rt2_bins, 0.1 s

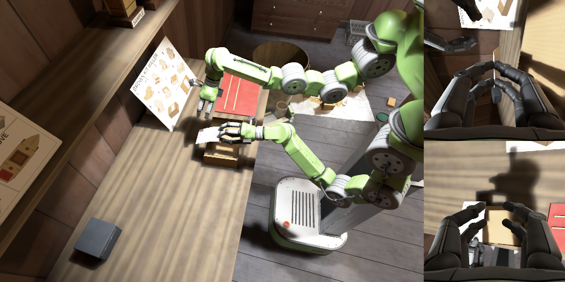R 673 -37 204, 21 21 -96, 0 -98 -21, 30, tips 18 -23 147, 18 23 147, -18 23 147, -18 -23 147. L 585 40 172, 97 0 -26, -26 0 -97, 0, tips 19 5 147, 18 -6 146, -18 -4 146, -18 7 146. Base. Camera 473 630 996, 14 -55 -83, -98 -21 -3

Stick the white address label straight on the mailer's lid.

0 128 128 128 128 128 128 194 128 128 128 128 128 128 128 128 128 128 128 128 128 128 128 128 128 128 255 128 128 128 128 128 128 128 128 128 128 128 128 119 110 130
